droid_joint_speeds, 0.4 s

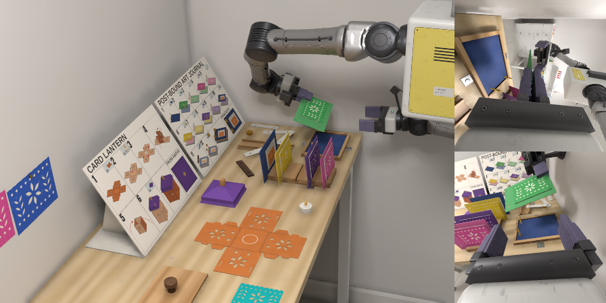R joints 28 -9 -80 77 101 -17 105, 271 345 951, -10 99 -6, 100 10 0, 94. L joints -27 87 -19 75 -8 82 124, 298 560 983, 20 -92 -33, -13 -36 92, 4. Torso joints 446. Base. Camera -1698 -209 1937, 77 43 -47, 45 -89 -6

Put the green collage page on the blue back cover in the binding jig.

[0.00, 0.00, 0.00, 0.00, 0.00, 0.00, 0.00, 0.00, 0.60, -0.15, -0.45, -0.02, -0.17, 0.01, 0.10, 1.00, -0.001, 0.000, 0.000, 0.000]
